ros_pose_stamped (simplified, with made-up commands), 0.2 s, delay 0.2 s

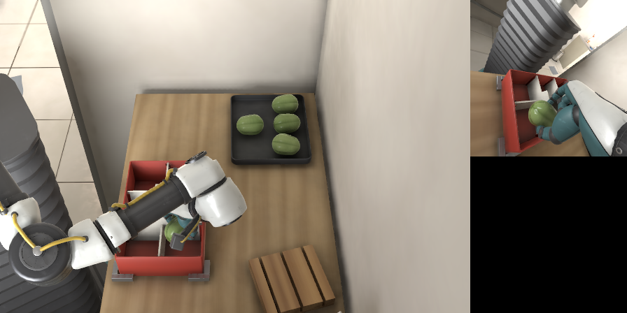R 322 -416 125, 3 13 -99, -34 93 11, 29, tips 15 16 124, 15 75 125, 6 45 63, -10 42 56, -22 42 51. Base. Camera 62 -1088 1140, 34 57 -74, 86 -52 0
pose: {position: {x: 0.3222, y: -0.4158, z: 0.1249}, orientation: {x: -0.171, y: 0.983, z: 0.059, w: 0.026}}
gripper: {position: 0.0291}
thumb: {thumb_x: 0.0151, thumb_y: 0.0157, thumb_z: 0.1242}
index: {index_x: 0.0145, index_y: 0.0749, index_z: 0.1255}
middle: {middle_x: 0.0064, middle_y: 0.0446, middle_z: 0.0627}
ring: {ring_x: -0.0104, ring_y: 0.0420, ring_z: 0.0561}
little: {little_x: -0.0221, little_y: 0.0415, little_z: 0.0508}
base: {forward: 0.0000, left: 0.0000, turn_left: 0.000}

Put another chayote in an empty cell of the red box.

pose: {position: {x: 0.3220, y: -0.4163, z: 0.1108}, orientation: {x: -0.170, y: 0.983, z: 0.059, w: 0.025}}
gripper: {position: 0.0136}
thumb: {thumb_x: 0.0159, thumb_y: 0.0293, thumb_z: 0.1223}
index: {index_x: 0.0160, index_y: 0.0619, index_z: 0.1233}
middle: {middle_x: 0.0064, middle_y: 0.0446, middle_z: 0.0626}
ring: {ring_x: -0.0101, ring_y: 0.0419, ring_z: 0.0563}
little: {little_x: -0.0217, little_y: 0.0415, little_z: 0.0507}
